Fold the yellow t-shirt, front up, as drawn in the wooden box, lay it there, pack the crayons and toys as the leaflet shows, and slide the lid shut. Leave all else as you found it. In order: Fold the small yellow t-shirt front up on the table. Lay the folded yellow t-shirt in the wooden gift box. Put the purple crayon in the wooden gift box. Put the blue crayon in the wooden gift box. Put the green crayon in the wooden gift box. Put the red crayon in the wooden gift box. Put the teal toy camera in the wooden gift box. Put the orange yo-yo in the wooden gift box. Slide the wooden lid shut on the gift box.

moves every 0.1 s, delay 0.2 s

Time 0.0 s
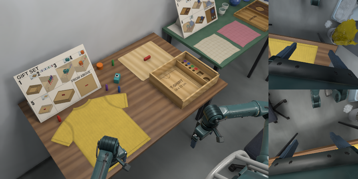C550 R581759386500600499420500440110e654716399 L476757351500600500420500439110e462713278

hold
R500497500 L500497500
R500490500e500491500 L500490500e500491500
R500482500e500482500 L500482500e500482500
R500476500e500476500 L500476500e500476500
R500474500e500476500 L500474500e500476500
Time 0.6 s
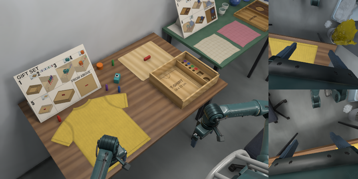C550 R581756387500600499420500440110e654715399 L476754351500600500420500439110e462712278

R500475500e500476500 L500475500e500476500
R500481500e500478500 L500480500e500478500
R500489500e501485500 L500489500e499485500
hold
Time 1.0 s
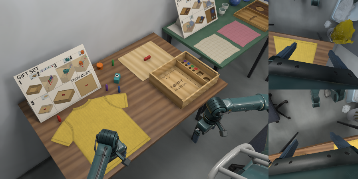C550 R581746386500600499420500440110e654705399 L476744351500600500420500439110e463702278

hold
hold
hold
hold
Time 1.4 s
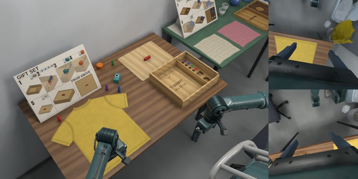C550 R581745386500600499420500440110e654701399 L476743351500600500420500439110e462698278

B503501499
B510505496
B521510492
B533515487
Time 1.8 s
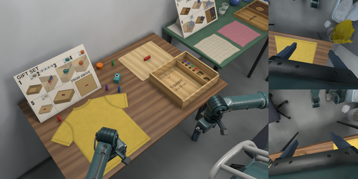C550 R581744387500600500420500440110e654701399 L475742352500600500420500439110e462698279

B543519484
B550523481
B556525479
B560527476
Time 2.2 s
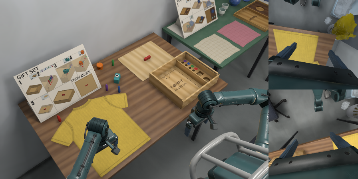C550 R571744395500600500418500443110e646701403 L464742364500600500418500443110e450698289

B563528476
B563528475
B561527476
B557525478
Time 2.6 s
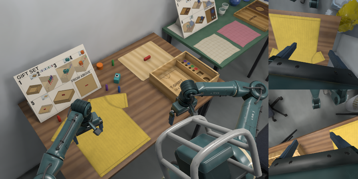C550 R554744409500600499414500449110e630701412 L446742385500600500414500448110e428698311

B552523480
B544520483
B535516487
B524511491
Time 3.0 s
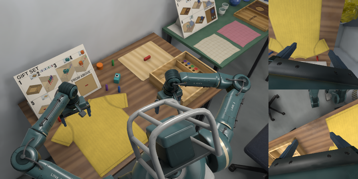C550 R540745424500600499411500454110e616701423 L430742407500600500411500454110e407698335

B514506494
hold
hold
hold
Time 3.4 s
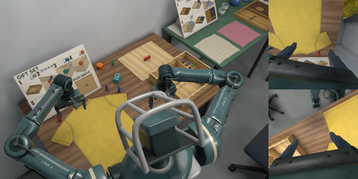C550 R535744430500600499410500457110e609701428 L425742416500600500410500456110e398698347

hold
hold
hold
hold
R491500492500499500497 L498503499500499500497
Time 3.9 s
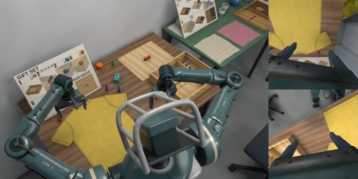C550 R535744430500600499410500456110e609701428 L425742415500600500410500456110e398698347

R481500484500499500494 L495507498500499500493
R473501479500498500500 L493510497501499500500
R471501477500498500496 L493511498501498501496
R469502474500497500500 L493511498501498501500
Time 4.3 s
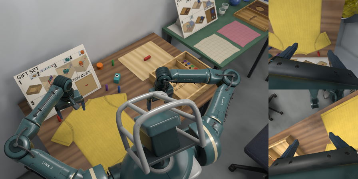C550 R530744426500600500410500456104e606700430 L424744415500600500411500455103e397699346

R468503473500497500495e462489511 L492512497501498501494
R466504471500497500500e458488509 L490514496501498501500
R464504469500497501495e454489507 L490515496501498501495
R463505468500497501500e451492505 L490515496501497500500
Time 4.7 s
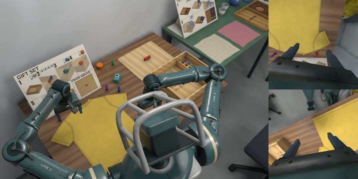C550 R517746415500600500412500452095e591696435 L420749414499600502412499452093e396701344

R462507468500496500494e448492502 L490516496501497500493
R462509467500496500500 L489517496501497501500
R463510467500496501494 L488517496501498501494
R465511468500496501500 L488517496502497501500
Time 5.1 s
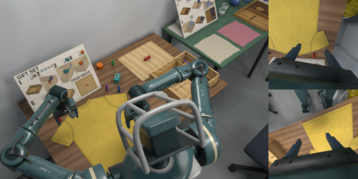C550 R502748402501600500415501448084e570692437 L416756412498600503414500449081e394704340

R465511468500496501494 L488517496502497501494
R467513469500496500500 L488517496501497501500
R468514470500496500495 L488518495501497501493
R470515471500497500500e460505484 L489518495502497501500
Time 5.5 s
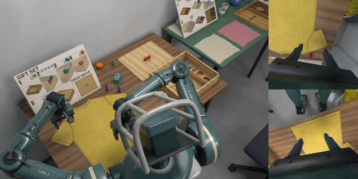C550 R487753388500600500418500443072e549692434 L411763411496600505416500446069e392707337

R471515472500497501495e463504482 L489517495502497501494
R473516473500496501500e467505482 L489516496501497500500
R475517476500496500493 L489516497501498500495
R477518477 L489516496501498501500
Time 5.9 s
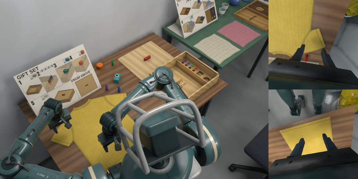C550 R474759376500600500421501439062e531694427 L406770409495600507419500442056e391711333

R480519479500499501494 L490515496501497501496
R483523481499499501500 L491514497501497501500
R485527483499499501495 L491513497501498501496
R488529485 L492511497501498501500e499501495
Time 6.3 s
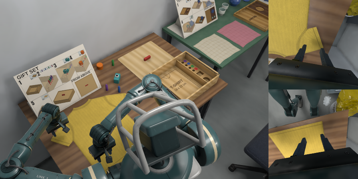C550 R465767367500600501423501436049e518698419 L402777407494599508421500439047e390713330

R489529486500500500496 L493511497501498500497e499500496
R491526489 L494509498
R492522491 L494508498500499500500
R496513494 L497505499
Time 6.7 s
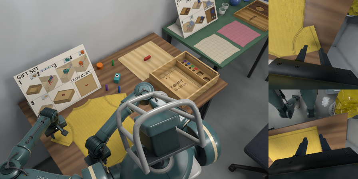C550 R460779361501600500423500436040e511704414 L399782406493599509423500437040e389714329

hold
R500500500 L500500500
hold
R500501501
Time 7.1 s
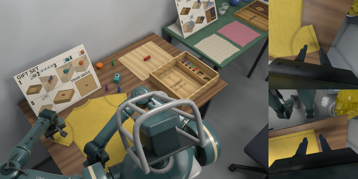C550 R458783358500600500423500436040e508708411 L398783406493599509423500436040e389715328

R501504500 L500504501
R502508500 L501508502
R502511500 L502511503
R502512500 L503512504
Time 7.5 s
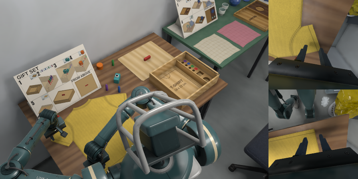C550 R459784359500600500423500436040e508708411 L397784406493599509423500436040e389715328

R502512500 L503512503
R502511500 L502512502
R501510500 L500510501
R500508500e501510502 L500508501
